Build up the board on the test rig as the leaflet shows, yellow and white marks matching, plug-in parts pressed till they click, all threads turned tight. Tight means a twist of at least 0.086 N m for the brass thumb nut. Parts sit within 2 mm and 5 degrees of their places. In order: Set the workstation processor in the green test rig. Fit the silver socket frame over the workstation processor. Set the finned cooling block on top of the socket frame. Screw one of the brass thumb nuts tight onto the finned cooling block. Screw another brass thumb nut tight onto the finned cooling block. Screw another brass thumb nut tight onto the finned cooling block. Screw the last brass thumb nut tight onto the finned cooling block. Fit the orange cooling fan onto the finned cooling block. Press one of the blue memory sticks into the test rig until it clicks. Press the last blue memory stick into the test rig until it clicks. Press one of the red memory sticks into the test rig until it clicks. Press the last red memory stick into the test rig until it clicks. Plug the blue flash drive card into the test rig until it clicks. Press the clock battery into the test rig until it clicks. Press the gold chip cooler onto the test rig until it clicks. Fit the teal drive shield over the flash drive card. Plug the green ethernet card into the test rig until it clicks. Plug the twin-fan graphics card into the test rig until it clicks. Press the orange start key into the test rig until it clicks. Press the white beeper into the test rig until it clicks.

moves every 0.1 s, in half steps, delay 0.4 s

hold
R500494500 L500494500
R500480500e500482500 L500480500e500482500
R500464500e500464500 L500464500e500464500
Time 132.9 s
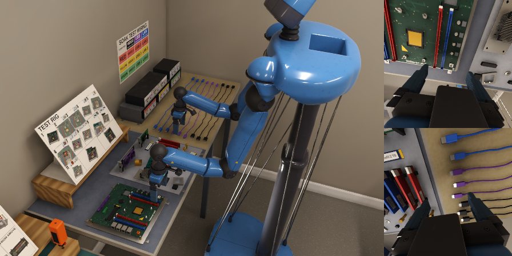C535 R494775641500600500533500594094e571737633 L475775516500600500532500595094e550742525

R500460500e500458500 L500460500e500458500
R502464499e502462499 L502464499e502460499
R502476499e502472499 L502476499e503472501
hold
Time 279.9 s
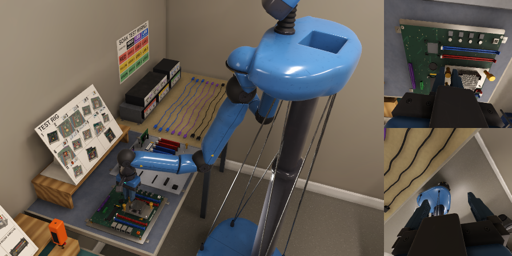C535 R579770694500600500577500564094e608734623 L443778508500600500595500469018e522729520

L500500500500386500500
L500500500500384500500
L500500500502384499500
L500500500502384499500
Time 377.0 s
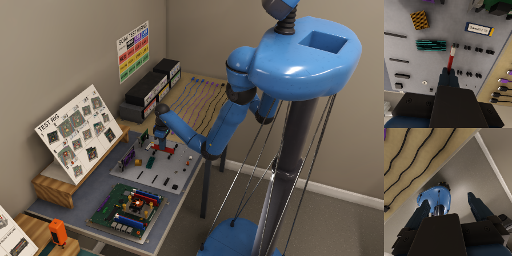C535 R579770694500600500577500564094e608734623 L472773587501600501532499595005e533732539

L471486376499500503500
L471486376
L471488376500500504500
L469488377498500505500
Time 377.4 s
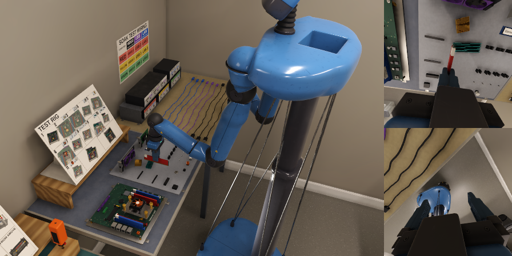C535 R579770694500600500577500564094e608734623 L467770563501600501532499595005e536733533

L469486377
L469486377497500503500
L471488376
L471490376
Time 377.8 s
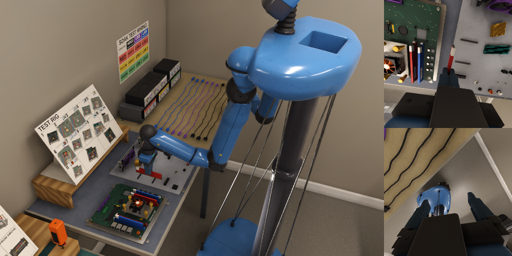C535 R579770694500600500577500564094e608734623 L460767533498600501532500595005e536733526

L472496378497500497500
L476506387497500493500
L480530415500500494500
L487552443
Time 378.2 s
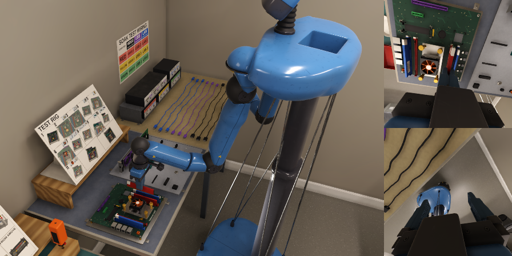C535 R579770694500600500577500564094e608734623 L453764506496600501533501595005e529732520

L492550469
L496538484
L498522494
hold
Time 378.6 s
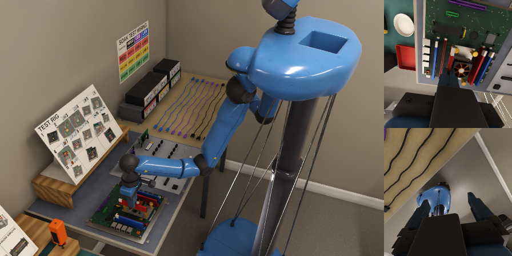C535 R579770694500600500577500564094e608734623 L449770486501600501533499595005e522729514

hold
hold
hold
hold
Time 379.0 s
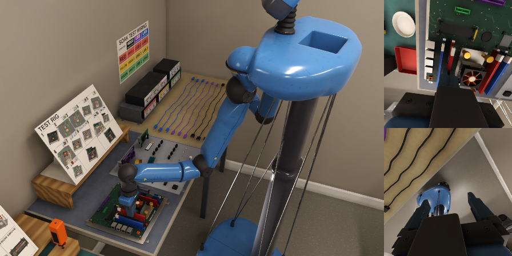C535 R579770694500600500577500564094e608734623 L449776484500600500533500595005e522729513

hold
L500510500
L500520500
L503518501
L502514499
L500516500
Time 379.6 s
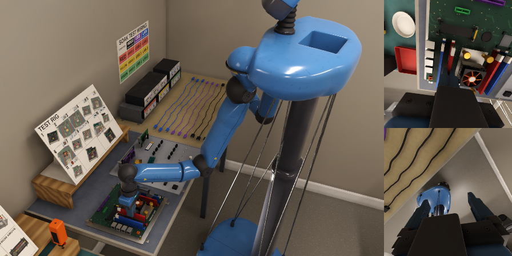C535 R579770694500600500577500564094e608734623 L449776484500600500533500595005e522729513

L498512501
L500506500
hold
hold
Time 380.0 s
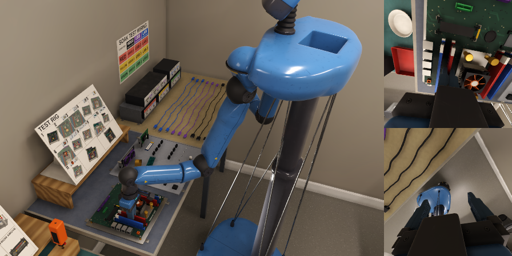C535 R579770694500600500577500564094e608734623 L449780484500600500533500595005e523729514

hold
L500510500
L500516500
L500524500
L500532500
L500538500
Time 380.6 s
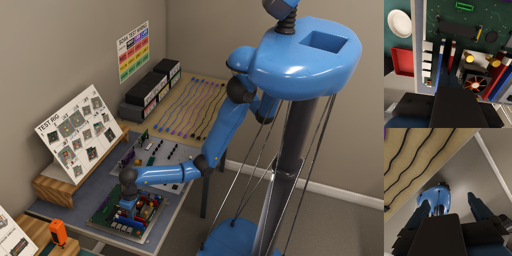C535 R580770694500600500577500564094e608734623 L449781484500600500533500595005e523729514

L500542500
hold
hold
L500532500
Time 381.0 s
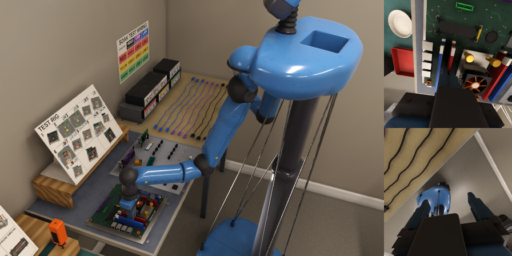C535 R580770695499600500577501564094e608734623 L449781484499600499533501595005e522729513

L500524500
L500516500
L500508500
L500506500
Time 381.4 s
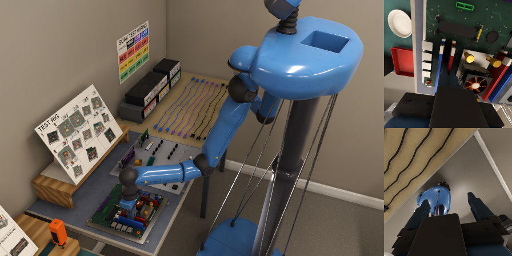C535 R581770695499600500577501564094e608734623 L449781484500600499533501595005e522729513

L500502500
hold
hold
L500500500
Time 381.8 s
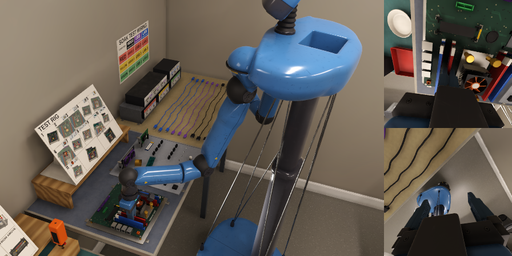C535 R580770694500600500577500564094e608734623 L449781484500600500533500595005e523729514

L500498500
L500496500
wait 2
L500494500500500500510
L500494500500500500508
hold
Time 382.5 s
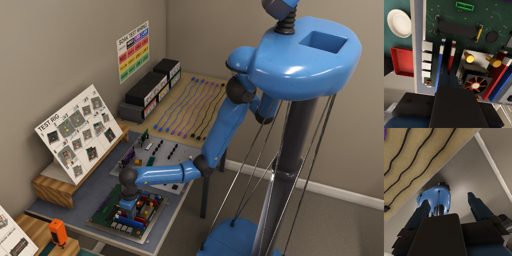C535 R579770694500600500577500564094e608734623 L449781484500600500533500595005e523729514

hold
hold
L500502500
hold
hold
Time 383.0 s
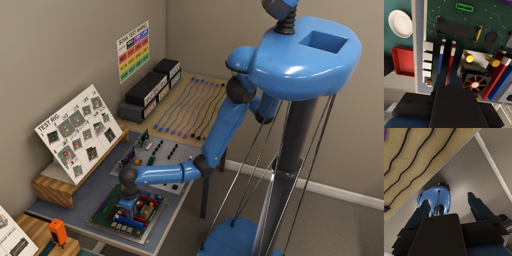C535 R579770694500600500577500564094e608734623 L449780484500600500533500595015e523729514

hold
hold
hold
L501478502
L501456508500498500503
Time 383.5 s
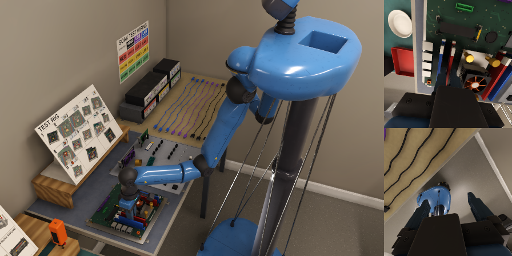C535 R579770694500600500577500564094e608734623 L449780484500600500533500595013e523729514

L502446532500488500500
L502450561500478500497
L503468591500470500500
L504490610500464500493
L507504617502462499500
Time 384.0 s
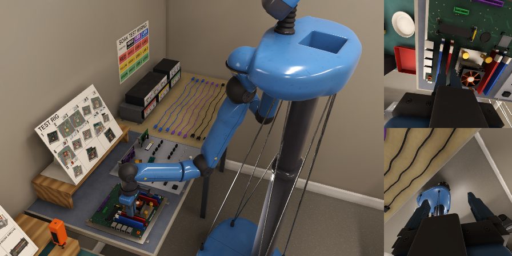C535 R579770694500600500577500564094e608734623 L449772488500600500529500596013e523729515

L505510618502462499492
L504514616502462499500
L504514614502462499500
L504514616502460499500
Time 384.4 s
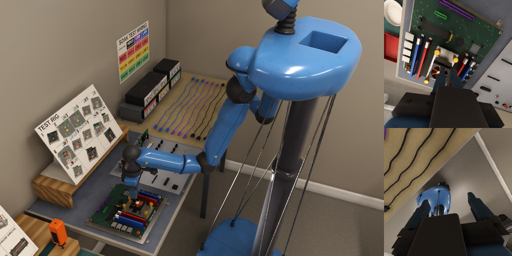C535 R579770694500600500577500564094e608734623 L450769510500600499503501600008e526731521

L504514616500460500500
L502514617500462500500
L502516617503462501494
L502516617503462501500
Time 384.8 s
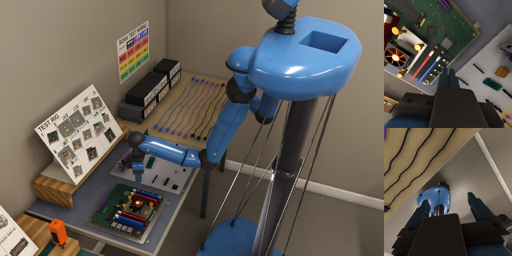C535 R579770694500600500577500564094e608734623 L451772536501600500473501596006e528731528

L504516616502462499500
L504514616502462499500
L502516617501462502500
L504516614501462502500
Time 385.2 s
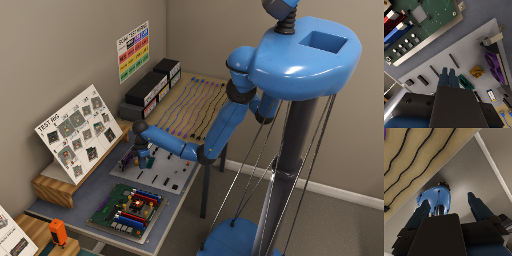C535 R579770694500600500577500564094e608734623 L452775562500600499446501584006e525730535

L503516613502462499500
L502516611502464499500
L503516606503466501500
L502514594503468501500
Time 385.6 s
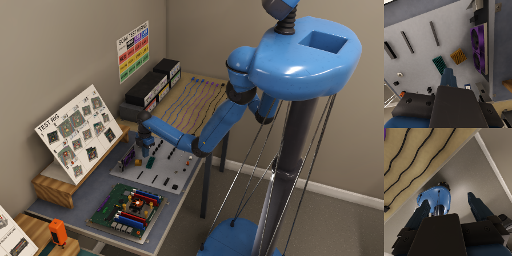C535 R579770694500600500577500564094e608734623 L453779588500600499424501565000e520726546

L502512578500472500500
L502508561500480500500
L502504544503486501500
L500502523503492501500
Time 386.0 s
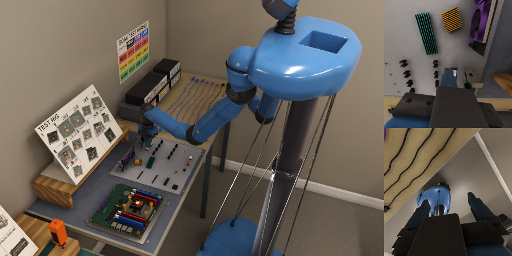C535 R579770694500600500577500564094e608734623 L454782611500600500410500543000e514719559

hold
hold
hold
hold
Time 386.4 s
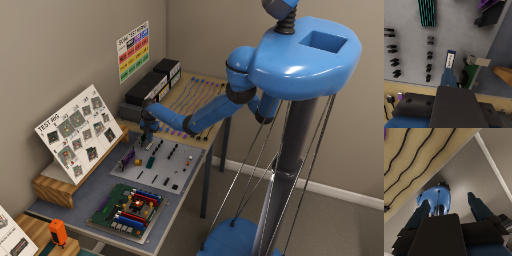C535 R579770694500600500577500564094e608734623 L454784622500600500405500532000e510714566

hold
L499512498
L499524498
L500524500500502500500
L500520500
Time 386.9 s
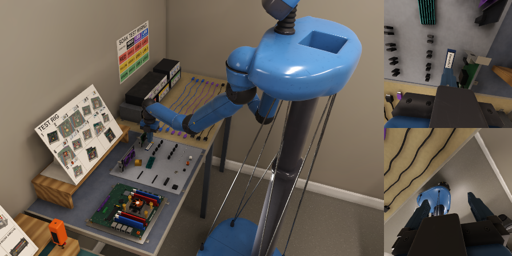C535 R579770694500600500577500564094e608734623 L454784621500600500405500532000e511714566

L500518500
L500516500
L500508500
L501506497
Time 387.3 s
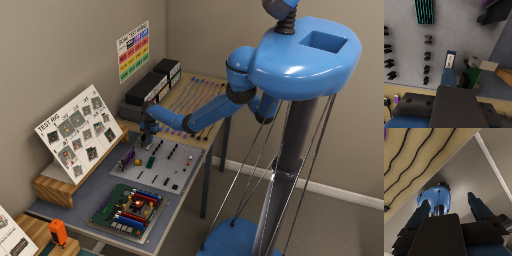C535 R579770694500600500577500564094e608734623 L454788621500600500405500532000e510713566

hold
hold
L509506496
L519506493
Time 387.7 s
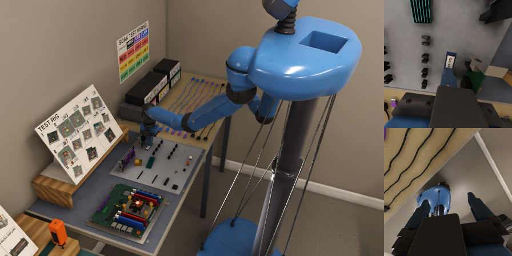C535 R580770694500600500577500564094e608734623 L454790621500600500406500533000e509712567

L521506492499500498500
L517504493
L511500496
L506496498
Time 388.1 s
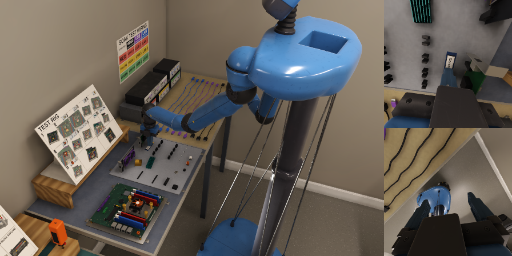C535 R579770694500600500577500564094e608734623 L455790621499600500406499533000e511714566

L502486499
L500480500
L500486500
hold
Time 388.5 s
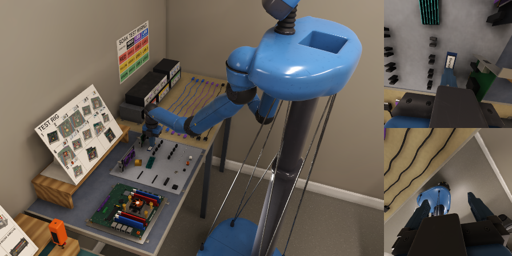C535 R579770694500600500577500564094e608734623 L457790620500600500405500533000e513716565

hold
hold
L499490503500500500517
L499482503500500500533
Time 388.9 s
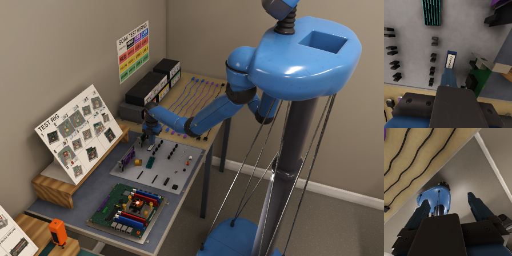C535 R579770694500600500577500564094e608734623 L457787620500600500405500533000e513716564

L501480504
L501484504500500500529
L500492506
L500500506
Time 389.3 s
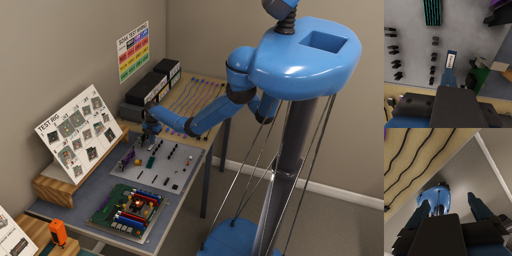C535 R579770694500600500577500564094e608734623 L457785621500600500405500533005e513716564

hold
L500502500
hold
hold
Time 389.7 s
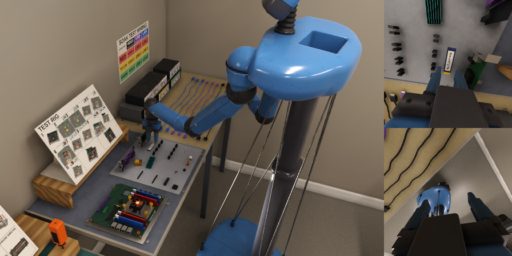C535 R579770694500600500577500564094e608734623 L457784621500600500405500533034e513716565

hold
L500514500500500500497
L501530502
L501532502
L500524500
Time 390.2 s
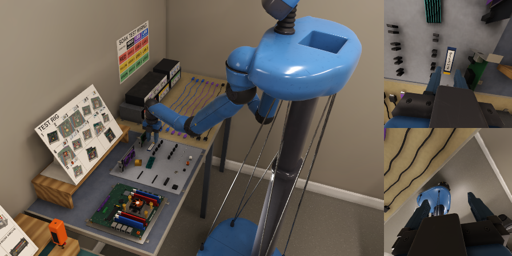C535 R579770694500600500577500564094e608734623 L457784622500600500405500533034e513716565

L502512499
hold
L500500500
hold
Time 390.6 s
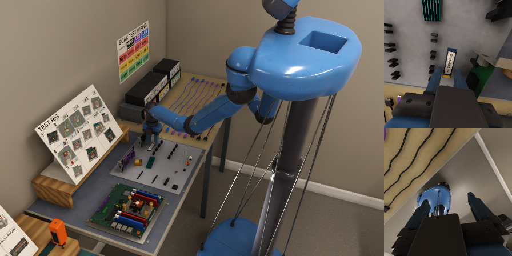C535 R579770694500600500577500564094e608734623 L457789622500600500405500533034e512715566

hold
hold
hold
L502498499500498500469
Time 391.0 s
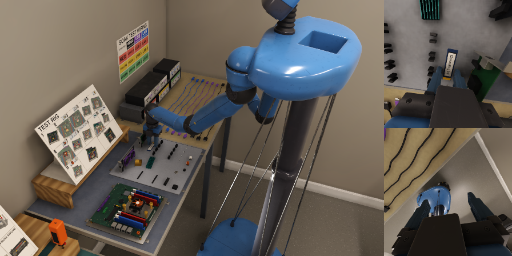C535 R579770694500600500577500564094e608734623 L458791622500600500406500533031e512714566

hold
L500500500500500500500
hold
hold
hold
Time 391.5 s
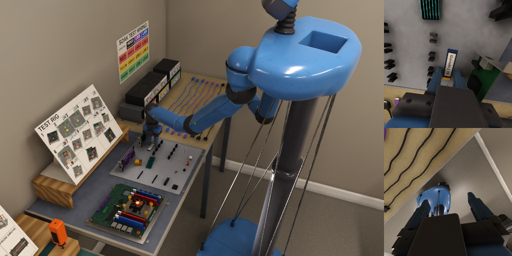C535 R579770694500600500577500564094e608734623 L458791622500600500405500532031e512714566

hold
hold
L500478496
L497458486
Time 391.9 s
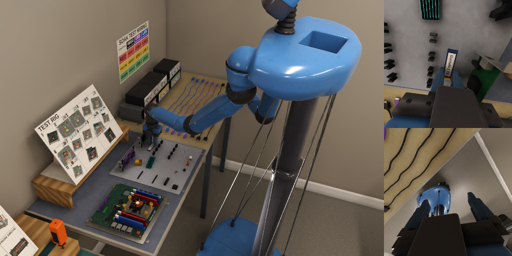C535 R579770694500600500577500564094e608734623 L457791622500600500405500532021e512714566

L490458452
L482468419
L477480397
L474490388
L472496384
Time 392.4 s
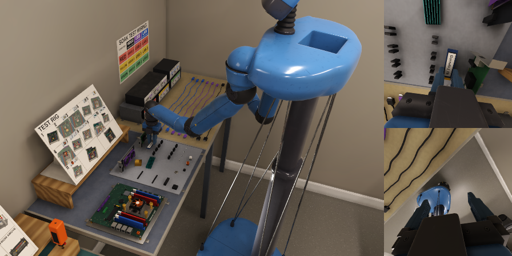C535 R579770694500600500577500564094e608734623 L457785620500600500405500532021e513716564

L472498384
L473498386
L474496388
L475496385
